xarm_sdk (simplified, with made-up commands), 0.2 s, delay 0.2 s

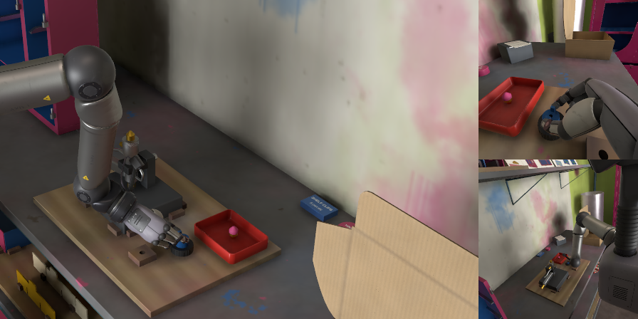R 475 -334 56, 75 -11 -65, -15 -99 0, 11, tips 13 21 104, 13 53 105, 5 36 54, -8 34 49. Base. Camera -291 -1358 1003, 57 64 -51, 76 -64 4
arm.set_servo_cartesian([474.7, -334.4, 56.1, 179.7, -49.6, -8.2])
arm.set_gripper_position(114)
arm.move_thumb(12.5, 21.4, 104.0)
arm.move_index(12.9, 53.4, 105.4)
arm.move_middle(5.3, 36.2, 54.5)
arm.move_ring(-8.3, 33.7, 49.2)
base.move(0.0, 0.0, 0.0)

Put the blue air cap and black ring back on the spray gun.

arm.set_servo_cartesian([477.8, -296.6, 135.3, 179.8, -49.6, -6.9])
arm.set_gripper_position(0)
arm.move_thumb(14.1, 37.7, 99.3)
arm.move_index(15.6, 36.5, 99.5)
arm.move_middle(5.3, 36.7, 53.4)
arm.move_ring(-8.3, 34.7, 47.3)
base.move(0.0, -0.1, 0.0)
